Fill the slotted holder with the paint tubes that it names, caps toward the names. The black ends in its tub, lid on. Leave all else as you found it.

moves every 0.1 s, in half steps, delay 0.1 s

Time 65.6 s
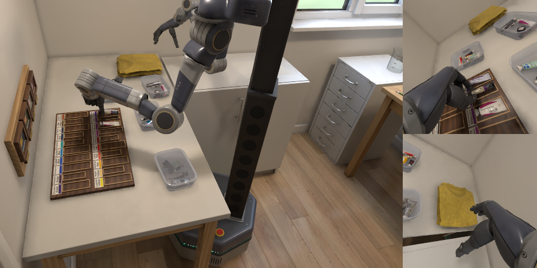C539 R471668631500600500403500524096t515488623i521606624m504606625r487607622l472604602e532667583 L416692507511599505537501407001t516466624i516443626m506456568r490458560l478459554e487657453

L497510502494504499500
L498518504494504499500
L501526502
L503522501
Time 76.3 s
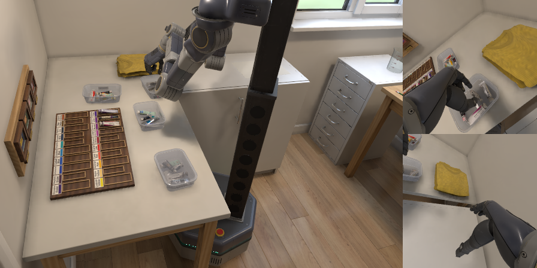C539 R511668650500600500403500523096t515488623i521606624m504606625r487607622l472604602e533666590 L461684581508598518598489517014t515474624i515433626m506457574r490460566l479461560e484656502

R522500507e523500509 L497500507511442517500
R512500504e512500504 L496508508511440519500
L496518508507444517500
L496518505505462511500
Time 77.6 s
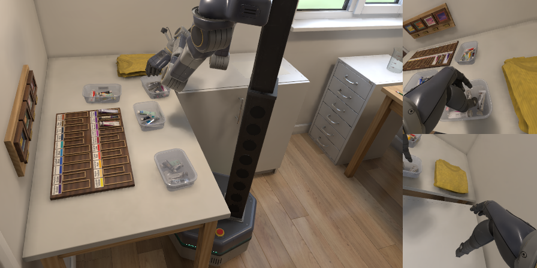C539 R515668652500600500403500524096t515488623i521606624m504606625r487607622l472604602e538667592 L459687584479595523575500566014t515474624i515433626m506457574r490460566l479461560e489653514

L502500499
L497504509
L493508522
L491522523
L494538516
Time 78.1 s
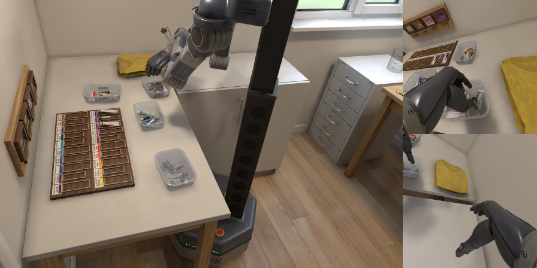C539 R515668652500600500403500524096t515488623i521606624m504606625r487607622l472604602e538667592 L458689587479595523575500566014t515474624i515433626m506457574r490460566l479461560e489651517

L497546507
L500544500
R502498496 L502532496
L502518496
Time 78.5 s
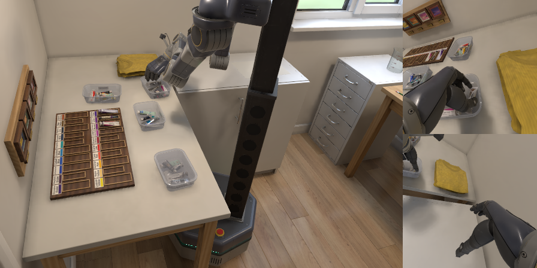C539 R515668652500600500403500524096t515488623i521606624m504606625r487607622l472604602e538667592 L457699589479595523575500566014t515474624i515433626m506457574r490460566l479461560e490651518

L503506491
L505500479
L506498474
L506498477
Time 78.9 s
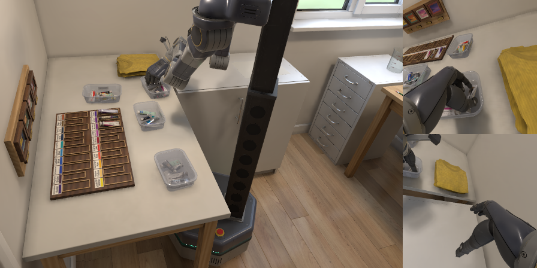C539 R515668652500600500403500524096t515488623i521606624m504606625r487607622l472604602e538667592 L458700587479595523575500566014t515474624i515433626m506457574r490460566l479461560e491653515

L503500483
hold
hold
hold
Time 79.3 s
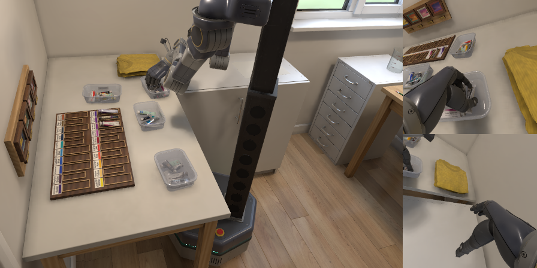C539 R515668652500600500403500524096t515488623i521606624m504606625r487607622l472604602e538667592 L458701584479595523575500566015t515474624i515433626m506457574r490460566l479461560e491654513

L502486499
L501470497
L501444497e483490504
L501424497500502500500
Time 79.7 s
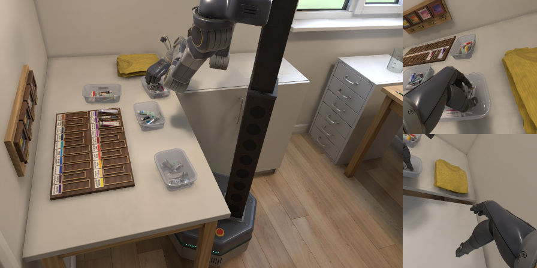C539 R515668652500600500403500524096t515488623i521606624m504606625r487607622l472604602e538667592 L458696584479595523575500566014t515474624i515432626m506457574r490460566l479461560e489653513

L502422499500512500500
L503434501499524498500
L501460502497544499500
L499486503497562499500
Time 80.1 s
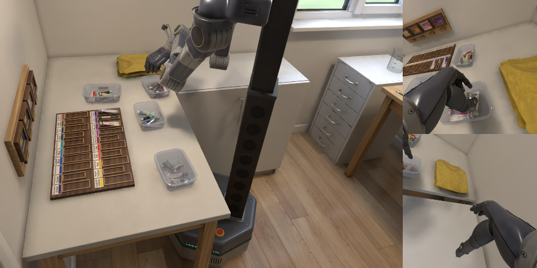C539 R515668652500600500403500524096t515488623i521606624m504606625r487607622l472604602e538667592 L458681585483595525583500555014t515474624i515433626m506457574r490460566l479461560e486653510

L501498504497572499500
L502498506497574499500
L503498508497574499500e490514442
L503500508497574499500e489510447
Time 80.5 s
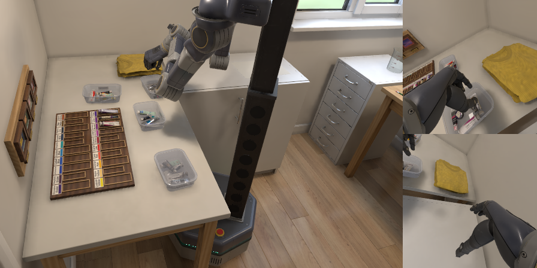C539 R515668651500600500403500524096t515488623i521606624m504606625r487607622l472604602e538667592 L459680586499596528600500505014t515474624i515433626m506457574r490460566l479461560e484657498

L503500508496574501500e490508453
L503498508497576502500e489502462
L503498508498576501500e480496467
L503498508498574501500e472488476
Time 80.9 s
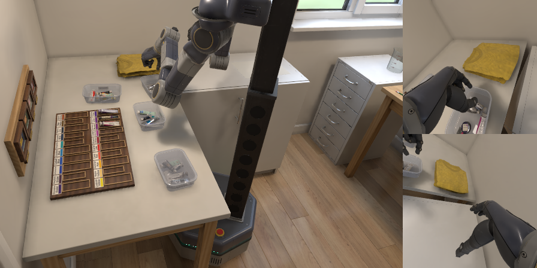C539 R515668652500600500403500524096t515488623i521606624m504606625r487607622l472604602e538667592 L460680589513597521587500450014t515474624i515432626m506457574r490460566l479461560e481658489

L503498508498574504500
L503500508498574504500
L503506508499574503500
L503512508499570503500
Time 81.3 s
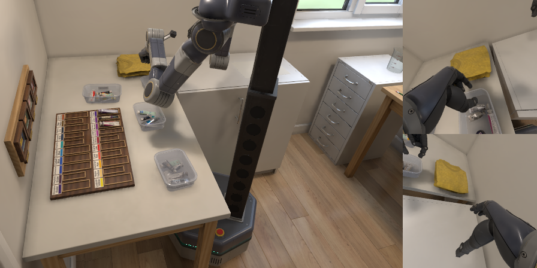C539 R515668652500600500403500524096t515488623i521606624m504606625r487607622l472604602e538667592 L460681590520597510547500412014t515474624i515432626m506457574r490460566l479461560e473653488

L503522505499554503500
L505530504501538502500
L504526499500520500500
L503516498500508500500
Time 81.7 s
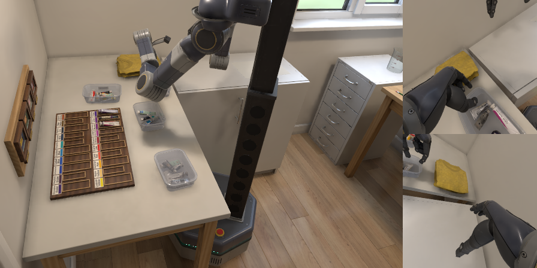C539 R515668652500600500403500524096t515488623i521606624m504606625r487607622l472604602e538667592 L461686592521598503512500401014t515474624i515432626m506457574r490460566l479461560e469650490

hold
hold
L501500497
hold
hold
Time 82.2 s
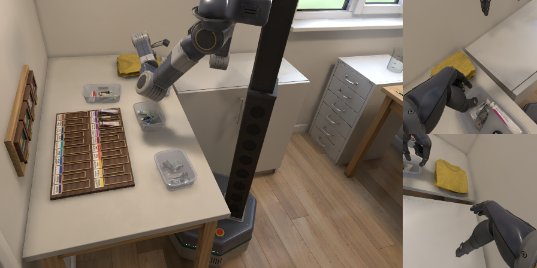C539 R515668652500600500403500524096t515488623i521606624m504606625r487607622l472604602e538667592 L461688592521598502511500401014t515474624i515432626m506457574r490460566l479461560e469650490

hold
L501498494499496498500
L500498490498490494500
L497498478498478487500
L495500467499466481500
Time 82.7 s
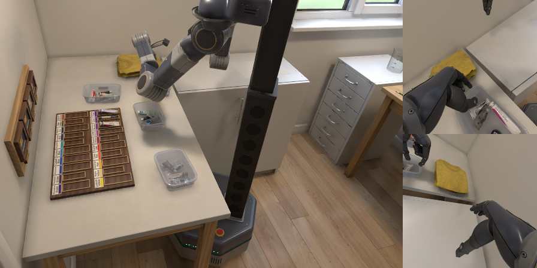C539 R515668652500600500403500524096t515488623i521606624m504606625r487607622l472604602e538667592 L461688590524597503516499401014t515474624i515432626m506457574r490460566l479461560e471651488

L493500461500460478500
L494500463502462477500e526522468
L496500473500474483500
L500500486499486491500
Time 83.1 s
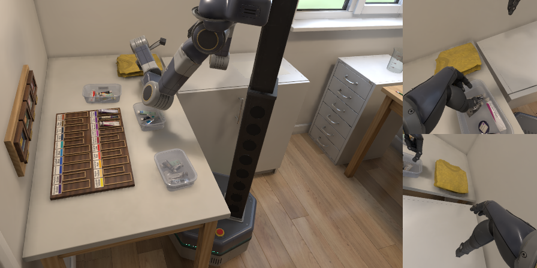C539 R515668651500600500403500524096t515488623i521606624m504606625r487607622l472604602e538667593 L460688583537592512542494410014t515474624i515432626m506457574r490460566l479461560e477656481

hold
hold
hold
L501498497
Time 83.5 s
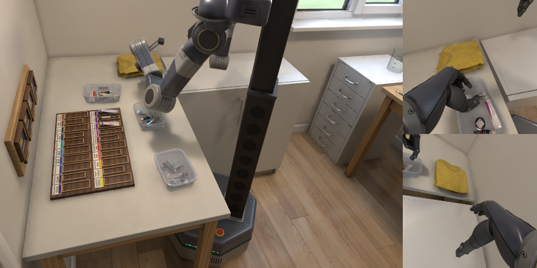C539 R515668652500600500403500524096t515488623i521606624m504606625r487607622l472604602e538667593 L460688583539591513546493411014t515474624i515432626m506457574r490460566l479461560e477657481

hold
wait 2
L506502501498502504500
L513506505497506509500
L524516510492510520500
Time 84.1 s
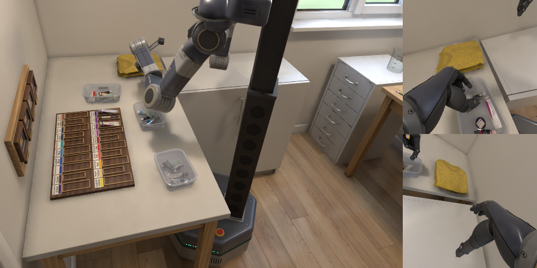C539 R515668652500600500403500524096t515488623i521606624m504606625r487607622l472604602e538667593 L460688583537592511544492411014t515474624i515432626m506457574r490460566l479461560e477656482

L531526513488514525500
L525538512490512521500
L515546504495506513500
L507544500
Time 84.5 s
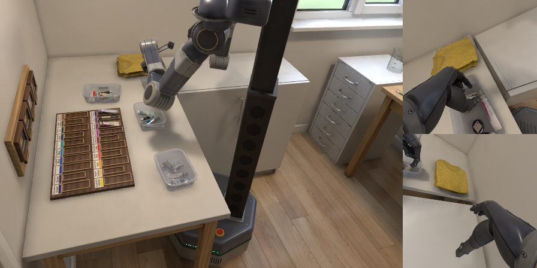C539 R515668652500600500403500524096t515488623i521606624m504606625r487607622l472604602e538667593 L465695585523597501538492408014t515474624i515432626m506457574r490460566l479461560e477657484

L503534498
L501520497
L502510499
hold
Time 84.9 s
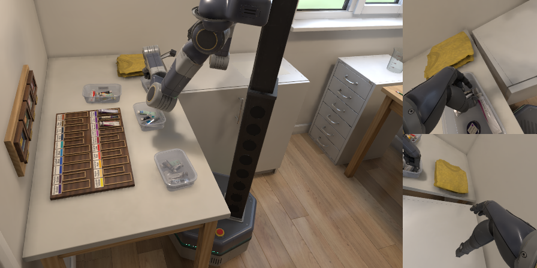C539 R515668651500600500403500524096t515488623i521606624m504606625r487607622l472604602e538667592 L465701585522597501538492408015t515474624i515432626m506457574r490460566l479461560e479657484

hold
Li500505500
hold
Li500506500
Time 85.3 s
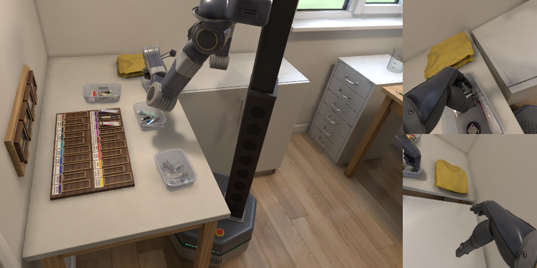C539 R515668651500600500403500524096t515488623i521606624m504606625r487607622l472604602e538667592 L465701586522597501538492408014t515475624i515436626m506457574r490460566l479461560e479657485

Li501506500
Lt499500500i501506500
Lt500499500i500502499
L502504496t500494499i500505498m500500499r500499499l500500499
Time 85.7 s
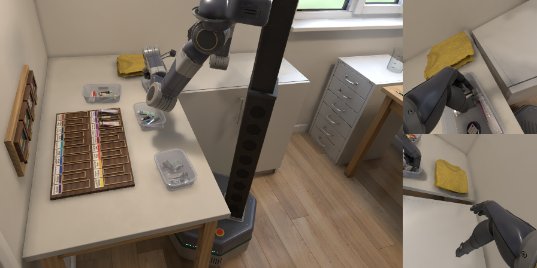C539 R515668652500600500403500524096t515488623i521606624m504606625r487607622l472604602e538667592 L465701586522597501538492408012t515475624i516440626m506457574r490460566l479461560e479657485

Lt501492498i501507497m500500497r500500497l500500497
Lt500492499l501500497
Lm500500497r500500497
Lm500500497r500500497l501499498
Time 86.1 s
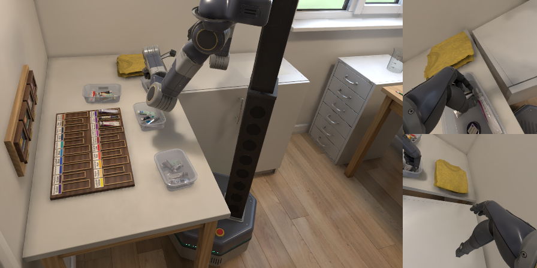C539 R515668652500600500403500524096t515488623i521606624m504606625r487607622l472604602e538667593 L465701586522597501538492408010t515474624i516441625m506456572r490460563l479461557e479657484

Lm500500497l500500498
Lm500500497r500499498l500500498
Lm500500497l500499498
Lr499499499
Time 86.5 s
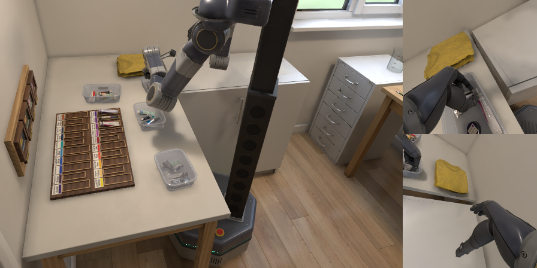C539 R515668652500600500403500524096t515488623i521606624m504606625r487607622l472604602e538667593 L465701586522597501538492408010t515473624i516441625m507456568r491460560l479461555e479657485

Lr499499499l500499499
hold
hold
hold
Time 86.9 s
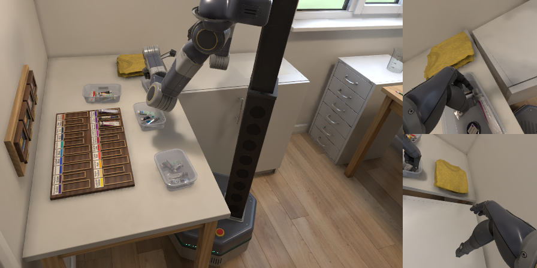C539 R515668652500600500403500524096t515488623i521606624m504606625r487607622l472604602e538667593 L465701586522597501538492408010t516473624i516441625m507456567r490459559l478459554e479657485

hold
hold
Li500505499
Li501506498
Lt500492498i501509498m500499499r500499499l500500499
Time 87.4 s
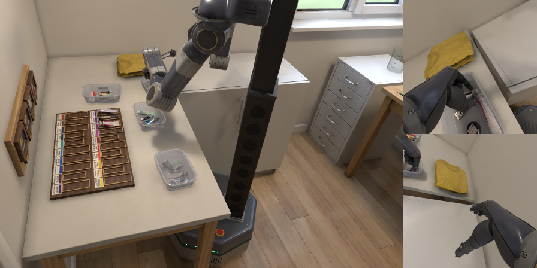C539 R515668652500600500403500524096t515488623i521606624m504606625r487607622l472604602e538667593 L465701586522597501538492408010t516473624i516441625m507456567r490459559l478459554e479657485

Lt500491498i501510497m500499498r500499498
Lm500500497r500499498l500499498
Lt500491498m500500498r500499498
Lm500500498
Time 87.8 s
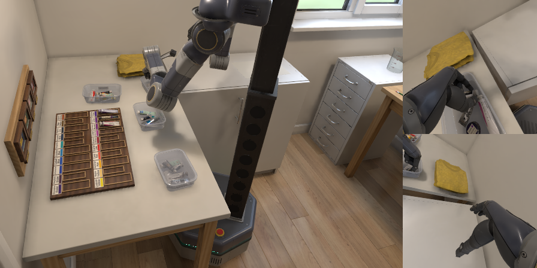C539 R515668652500600500403500524096t515488623i521606624m504606625r487607622l472604602e538667593 L465701586522597501538492408008t516472624i516442625m507456564r490458557l478459552e479657485

hold
hold
L502492496
L502474496
L501444497
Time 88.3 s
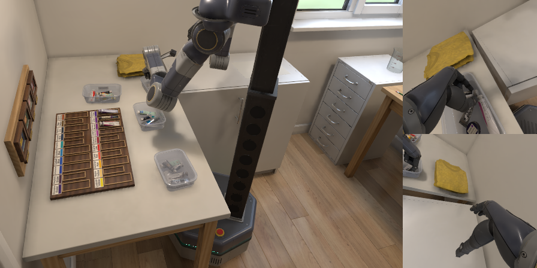C539 R515668652500600500403500524096t515488623i521606624m504606625r487607622l472604602e538667593 L465701585522597501538492408008t516472624i516442625m507455563r490457556l478458551e479657485

L499422496
L492422488500494500500t500494499i501506499e476484500
L479436476500486500500t500497499i501503499m500500502r500501501l501501501
L458462451500474500500m500500503r500501502l501501502
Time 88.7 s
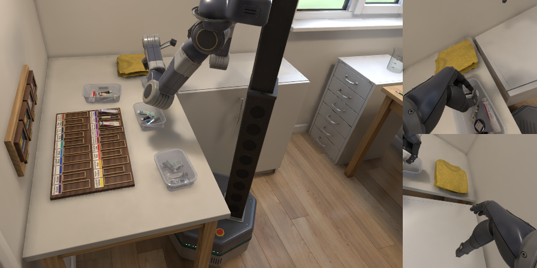C539 R515668652500600500403500524096t515488623i521606624m504606625r487607622l472604602e538667593 L464687585522598502539493408008t516472624i516442625m507455563r490457556l478458551e475655485

L439486431502460499500m500500504r500501503
L428496416502450499500i500504499l500501502
L428498408502446499500t500495499i500505498l500500501
L432500406500446500500t500494499i501506498
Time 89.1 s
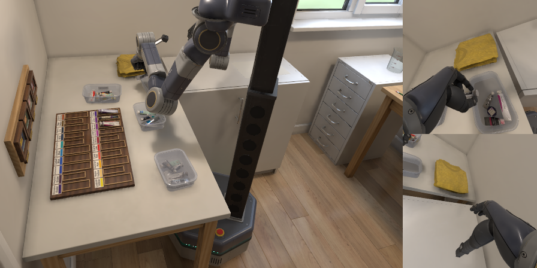C539 R515668651500600500403500524096t515488623i521606624m504606625r487607622l472604602e538667593 L450682569521597510567493426009t516472624i516442625m507456567r490458559l478460554e484660475

L434502407500446500500t500493499i501507498m500500499r500500499l501499499e544518473
L436500406500446500500t500492498i501507498m500500498r500499498l500499498
L439500403500446500500t500491498i501508498m500500497
L446500402500446500500t501491498r500499498
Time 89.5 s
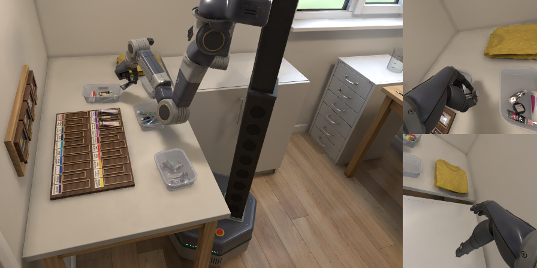C539 R515668652500600500403500524096t515488623i521606624m504606625r487607622l472604602e538667593 L437682551516597518589493455008t515472624i516442625m507455566r490458559l479459553e492663471

L450500401500446500500i501509497m500500498r500499498l500500499
L453500402500446500500
L457500401501446502500
L461500399501446502500
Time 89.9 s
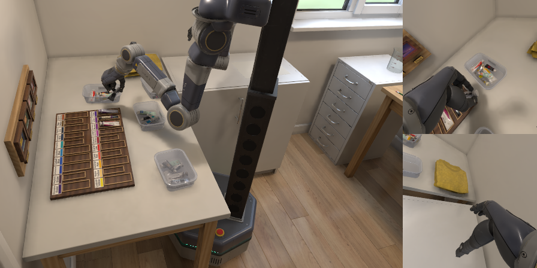C539 R515668651500600500403500524096t515488623i521606624m504606625r487607622l472604602e538667593 L423682528507597524600493500008t516472624i516443625m507455563r490457556l478459551e502666470

L465500398500446500500
L469500398500446500500
L471500396499446503500e504498492
L475500396499446503500
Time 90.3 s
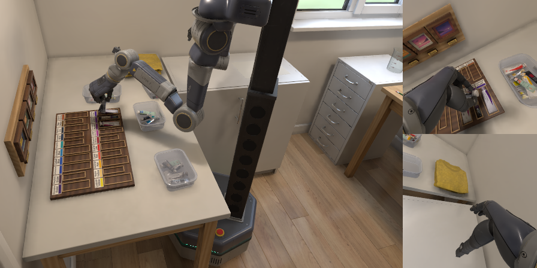C539 R515668651500600500403500524096t515488623i521606624m504606625r487607622l472604602e538667593 L415682505496596526591493540008t516472624i516443625m507455563r490457556l478459551e505666470

L479500394500446500500
L482500394500448500500
L486500394498448501500
L490500393499446503500
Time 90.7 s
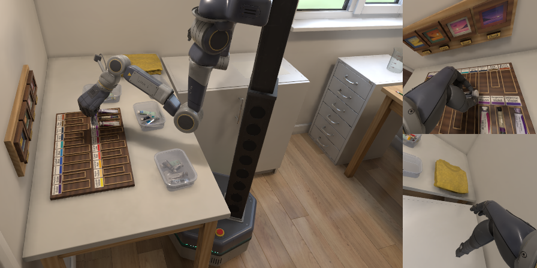C539 R515668651500600500403500524096t515488623i521606624m504606625r487607622l472604602e538667592 L410682482485596522568494573008t516472624i516443625m507455563r490457556l478459551e504666469

L494500391499446503500
L498498390498446501500
L501498388500446500500
L503500387498446501500e474490476
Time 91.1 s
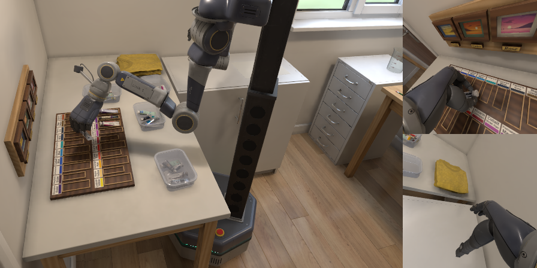C539 R515668651500600500403500524096t515488623i521606624m504606625r487607622l472604602e538667592 L408682461477596515538495592008t516472624i516443625m507455563r490457556l478459551e501665467

L506504387498446501500
L512516386498446501500
L516528388498446501500
L518536394498450501500
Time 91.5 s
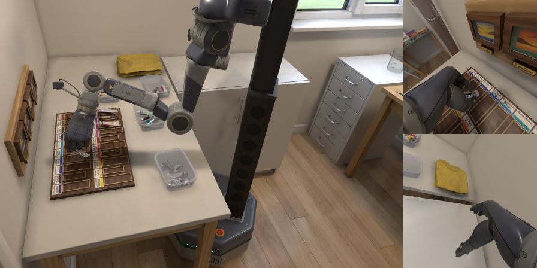C539 R515668651500600500403500524096t515488623i521606624m504606625r487607622l472604602e538667592 L409684435472596504498495600008t516472624i516443625m507455563r490457556l478459551e496663463

L515538405498456501500
L512528436498470501500
L509514467498484501500
L505504487
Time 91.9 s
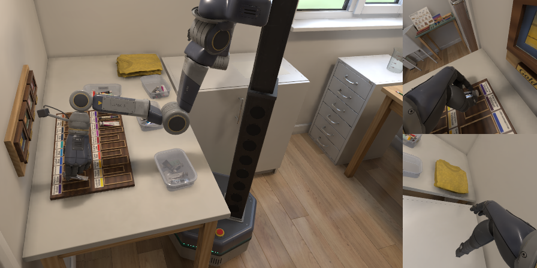C539 R515668651500600500403500524096t515488623i521606624m504606625r487607622l472604602e538667592 L412692415472596495466496594008t516472624i516443625m507455563r490457556l478459551e492661460

hold
L501498502500500500500
hold
hold
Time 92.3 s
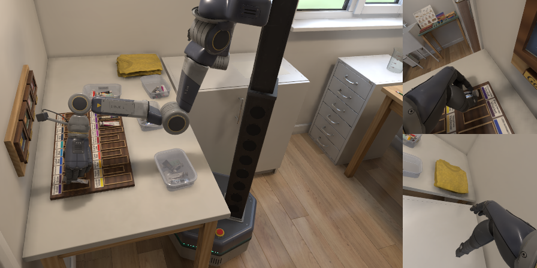C539 R515668651500600500403500524096t515488623i521606624m504606625r487607622l472604602e538667592 L412693413472596493464496593008t516472624i516443625m507455563r490457556l478459551e492661460

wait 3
L501498502
hold
hold
L503498501
hold
hold
